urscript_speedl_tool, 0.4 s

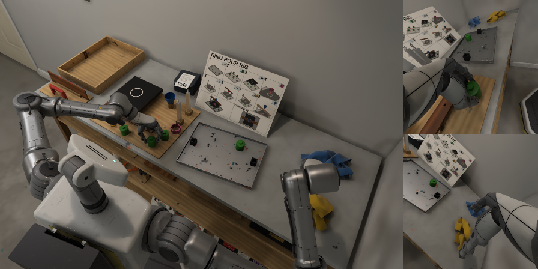R 336 878 517, 0 100 0, 35 0 94, 104, tips 9 -10 133, 26 112 135, 7 113 135, -11 43 72. L -242 1090 875, 5 97 -25, -98 0 -20, 33, tips 15 -26 134, 26 -75 135, 6 -76 135, -11 -43 66. Base. Camera 2002, 0 77 64, 100 0 0

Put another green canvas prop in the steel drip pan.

speedl(in_tool([0.000, 0.000, 0.000, 0.00, 0.00, 0.00]), a=5) # right
rq_move(0) # right
set_thumb([0.000, 0.000, 0.000]) # right
set_index([0.000, 0.000, 0.000]) # right
set_middle([0.000, 0.000, 0.000]) # right
set_ring([0.000, 0.000, 0.000]) # right
speedl(in_tool([0.010, 0.001, -0.034, 0.00, 0.00, 0.00]), a=5) # left
rq_move(209) # left
set_thumb([-0.001, 0.004, 0.003]) # left
set_index([0.002, -0.003, 0.003]) # left
set_middle([0.000, 0.000, 0.000]) # left
set_ring([0.000, -0.004, -0.012]) # left
set_base([0.000, 0.000, 0.000])
